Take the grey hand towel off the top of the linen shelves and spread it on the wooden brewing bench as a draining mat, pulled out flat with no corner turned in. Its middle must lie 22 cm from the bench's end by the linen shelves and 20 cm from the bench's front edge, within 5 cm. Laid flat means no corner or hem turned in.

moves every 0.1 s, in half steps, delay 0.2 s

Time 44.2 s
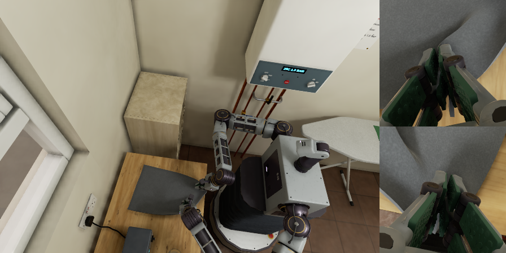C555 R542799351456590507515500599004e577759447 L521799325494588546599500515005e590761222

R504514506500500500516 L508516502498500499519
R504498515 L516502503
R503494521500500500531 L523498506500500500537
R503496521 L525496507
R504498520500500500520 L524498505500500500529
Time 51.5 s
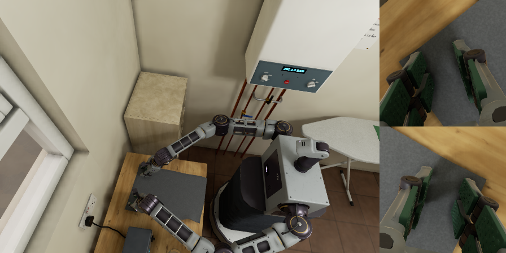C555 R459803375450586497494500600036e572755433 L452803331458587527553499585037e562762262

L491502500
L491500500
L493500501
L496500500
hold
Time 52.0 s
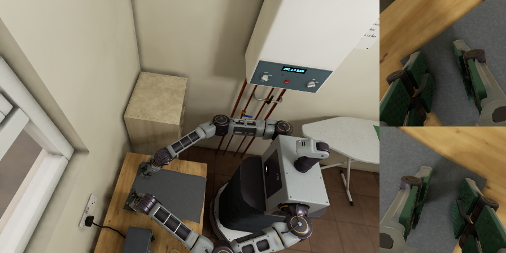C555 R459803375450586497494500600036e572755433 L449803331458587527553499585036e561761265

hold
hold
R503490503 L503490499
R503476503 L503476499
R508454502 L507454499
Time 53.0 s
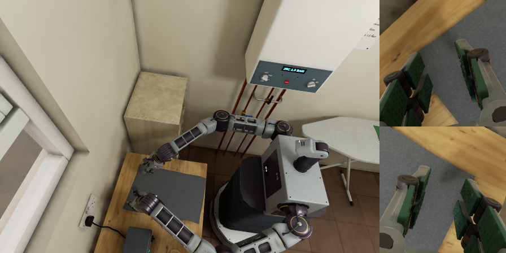C555 R466788376448586498495500600046e573749442 L457788328457585530557499582047e564758254

R575454508500504504500 L592448476508520506500
R575454508499504502506 L592450476507520503505
R576454506499502502500 L591450478507520503500
R578454507501502503505 L591448478508520506506
R578452507500502504500 L591448478508520506500
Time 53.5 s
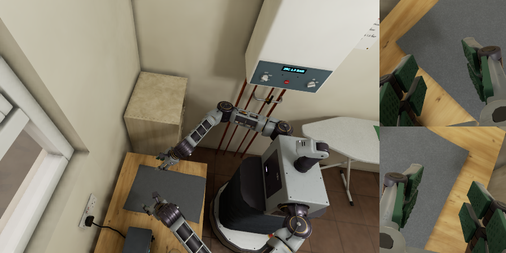C555 R487775377444583499498500600057e579746457 L481775321458580544571498571057e578758232

R578450507500502504506 L594448477509520504505
R578452507499504502500 L594448477507520503500
R576454506499504502506 L591448478506520505506
R576454506501502503500 L591448478508520506500
R575452508501502503505 L591448478509518504506
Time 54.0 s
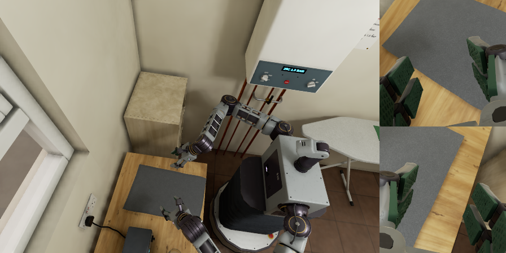C555 R506764378441580500500500600070e584743465 L504763315462574555581498558070e593755219

R576452506500504504500 L591448478509518504500
R576454506500504504506 L591448478508520506505
R575454508501502503500 L590448477506520505500
R569458507501502503500 L582452478506518505500
R552468506499502502500 L562464484505514502500
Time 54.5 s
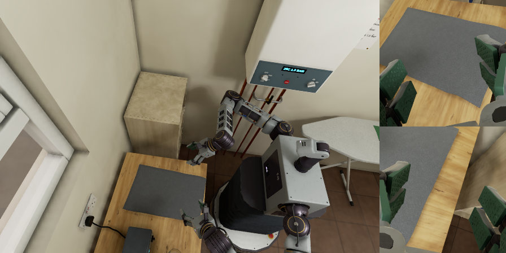C555 R529750380436577502502500600084e589738472 L531748307469567567591500542084e620742205

R533478504500502500500 L539476491504510502500
R514490502 L519488498
L506494501502502501503
hold
hold
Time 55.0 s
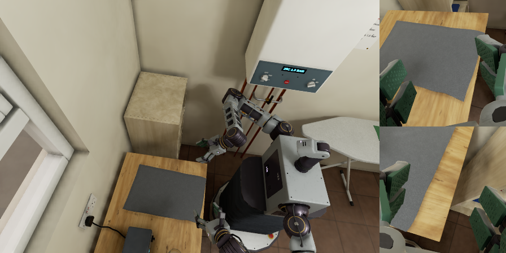C555 R537746381436577502503500600084e589736472 L541743305473564572594501535086e632735203

hold
hold
hold
hold
hold
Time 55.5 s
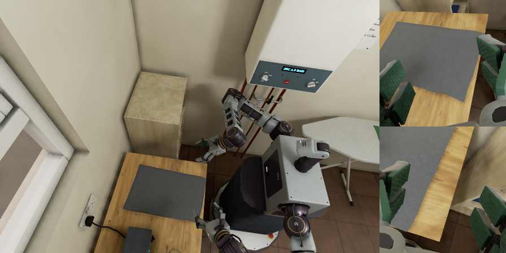C555 R537746381436577502503500600084e589736472 L541743305473564572594501535087e632735203

hold
hold
hold
hold
hold
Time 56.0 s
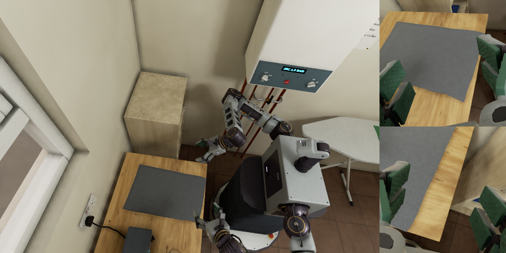C555 R537746381436577502503500600084e589736472 L541743305473564572594501535087e632735203

done
